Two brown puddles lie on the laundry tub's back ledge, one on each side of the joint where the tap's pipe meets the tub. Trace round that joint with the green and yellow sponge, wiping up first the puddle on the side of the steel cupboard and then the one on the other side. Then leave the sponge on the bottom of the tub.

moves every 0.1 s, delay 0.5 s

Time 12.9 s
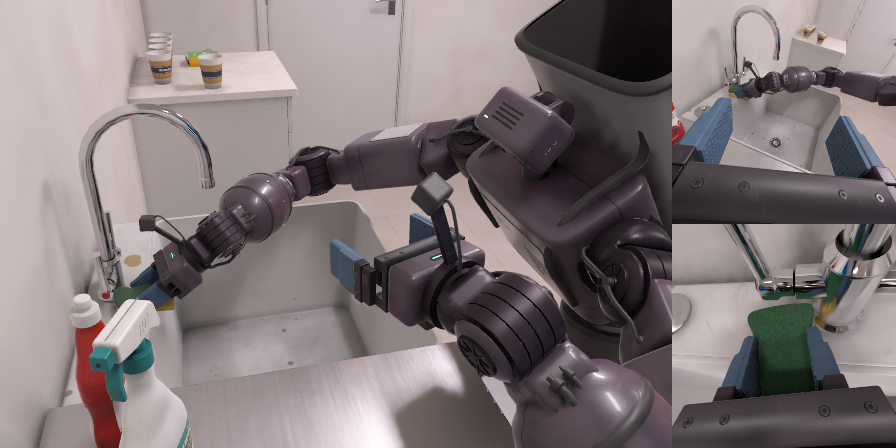C530 R416658454422553466460500591043e491637547 L513582379446507584584499554094e595635308

R489502525
R484501522500502499500
R480501519500504499500
R479501515500505499500
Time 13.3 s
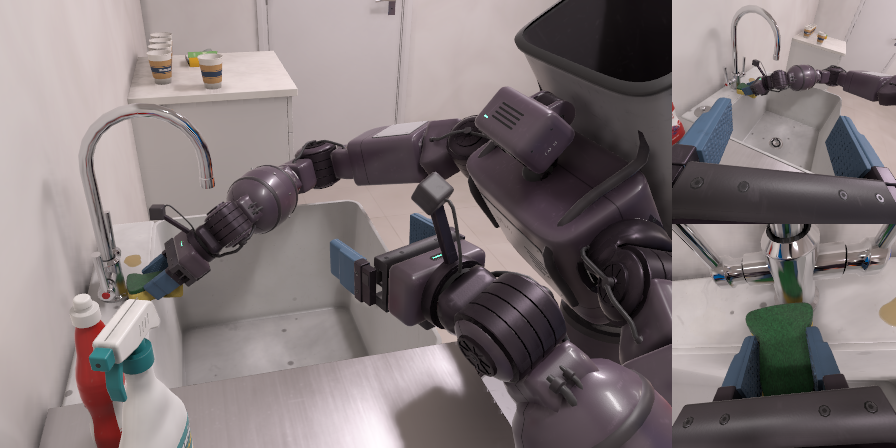C530 R417658465422555471465500594043e493635554 L513582379446507584584499554094e595635308

R480501514500504500500
R484501517
R488501520501501500500
R491501522e504492509
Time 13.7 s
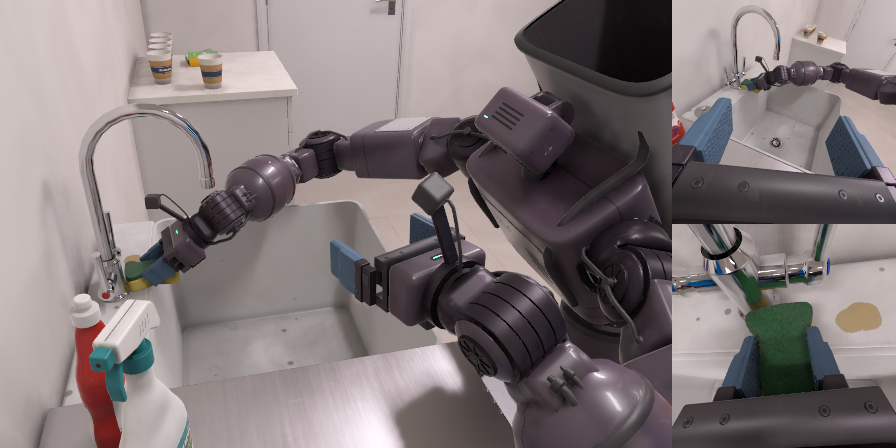C530 R411658476422557473467500595043e495632560 L513582379446507584584499554094e595635308

R492501522e504492510
R492502522e505494511
R493503523e505495510
R493501523
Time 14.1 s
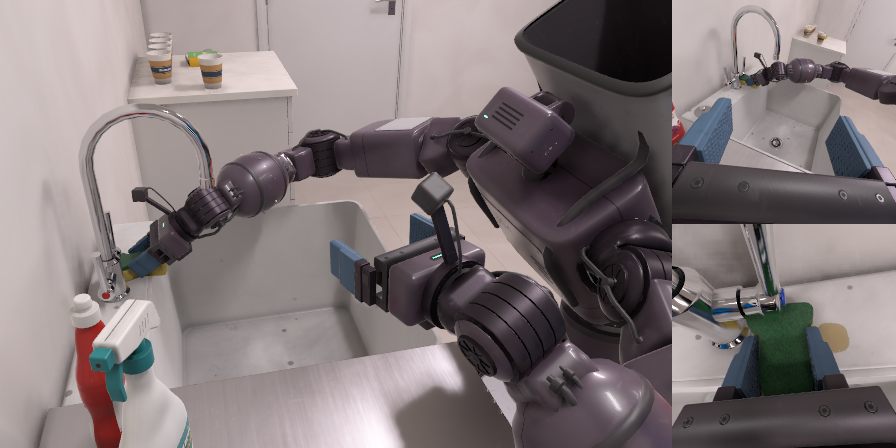C530 R405658482421557476472501596043e495631560 L513582379446507584584499554094e595635308

R494501523
R494502519
R495502515
R497501509
